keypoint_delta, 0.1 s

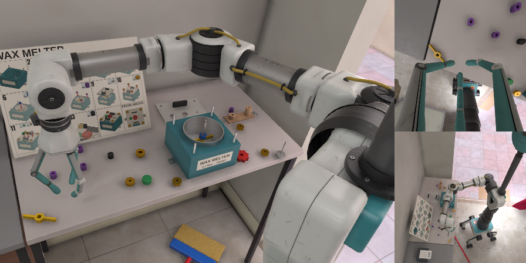R -234 683 557, 1 100 0, 92 0 39, 32, tips 0 -23 200, 20 12 200, -20 11 200. Base. Camera 753, 8 64 77, 99 -13 0

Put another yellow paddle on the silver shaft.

R450519463500500498497500504t500500500i499499500m500500500 B500500500
